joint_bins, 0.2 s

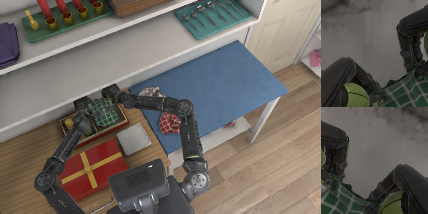R joints 102 26 -111 74 32 -24 89, 728 -69 1024, 50 29 -82, 82 15 55, 0, tips 15 32 123, 20 46 124, 4 45 124, -13 47 122, -28 90 109. L joints 89 21 -90 73 30 -37 75, 725 17 1020, 50 -28 -82, -82 13 -55, 0, tips 16 -38 125, 22 -52 126, 3 -48 126, -12 -47 122, -28 -49 109. Torso joints 375. Base. Camera -188 29 2206, 49 -23 -84, -48 -87 -4

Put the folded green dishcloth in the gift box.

124 120 125 111 134 139 123 0 128 128 128 128 128 128 128 128 128 128 128 128 128 128 128 125 121 127 112 131 136 123 0 128 128 128 128 128 128 128 128 128 128 128 128 128 128 128 128 128 128 128
